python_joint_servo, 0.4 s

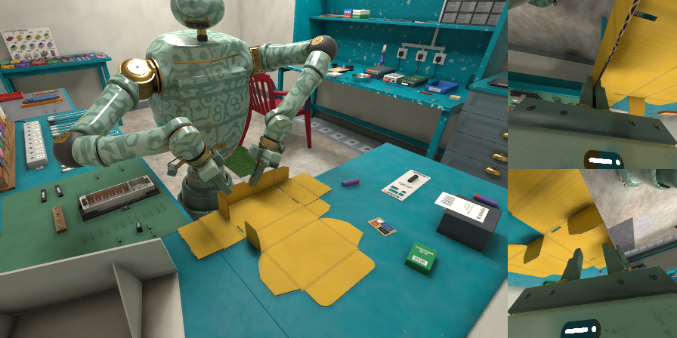R joints 65 54 -57 116 114 -90 7, 460 -163 111, 6 49 -87, -96 26 8, 37. L joints 117 12 -133 109 95 -20 7, 426 -37 52, 3 -51 -86, 100 -1 5, 3. Torso joints 272. Base. Camera 1037 -489 578, -68 51 -53, 60 80 -1
right.servo_j([1.137, 0.940, -1.003, 2.018, 1.984, -1.564, 0.116])
right.gripper.move(0.037)
left.servo_j([2.045, 0.209, -2.322, 1.908, 1.663, -0.345, 0.118])
left.gripper.move(0.003)
torso.move(0.272)
base.move(0.000, 0.000, 0.000)

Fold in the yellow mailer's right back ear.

right.servo_j([0.999, 0.924, -1.005, 2.094, 1.852, -1.497, -0.137])
left.servo_j([2.043, 0.202, -2.322, 1.903, 1.681, -0.355, 0.111])
left.gripper.move(0.000)
